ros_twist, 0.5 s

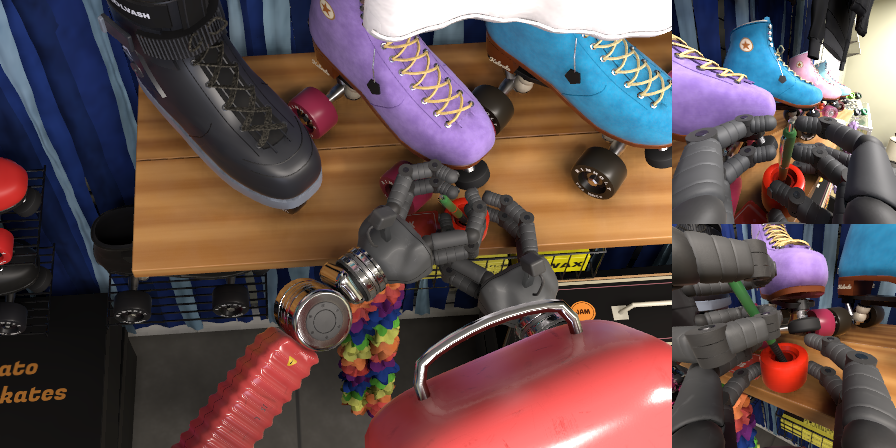R 512 -49 29, 91 41 -4, 41 -91 0, 45, tips 18 -31 146, 18 31 147, -18 32 147, -18 -33 147. L 518 -42 96, 59 -80 9, -81 -59 5, 18, tips 18 18 131, 18 -15 130, -18 -15 130, -18 16 131. Camera -113 137 1141, 49 -2 -87, -6 -100 -1

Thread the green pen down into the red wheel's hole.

right_twist: {linear: {x: 0.000, y: 0.000, z: 0.000}, angular: {x: 0.00, y: 0.00, z: 0.00}}
right_gripper: {position: 0.051}
right_thumb: {thumb_x: 0.000, thumb_y: -0.008, thumb_z: 0.000}
right_index: {index_x: 0.000, index_y: 0.007, index_z: 0.000}
right_middle: {middle_x: 0.000, middle_y: 0.007, middle_z: 0.002}
right_ring: {ring_x: 0.000, ring_y: -0.006, ring_z: 0.002}
left_twist: {linear: {x: -0.004, y: 0.005, z: 0.010}, angular: {x: 0.00, y: 0.00, z: 0.00}}
left_gripper: {position: 0.021}
left_thumb: {thumb_x: 0.000, thumb_y: 0.000, thumb_z: 0.000}
left_index: {index_x: 0.000, index_y: 0.000, index_z: 0.000}
left_middle: {middle_x: 0.000, middle_y: 0.000, middle_z: 0.000}
left_ring: {ring_x: 0.000, ring_y: 0.000, ring_z: 0.000}
